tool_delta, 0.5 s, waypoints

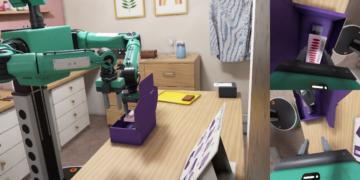R -117 364 1028, 4 99 11, 93 1 -36, 45. L -50 488 1225, 0 100 0, -93 0 36, 54. Base. Camera 586, -2 28 96, 100 8 0

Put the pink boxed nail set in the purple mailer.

R501500499500500501500 L506499562500500500498 B500500500
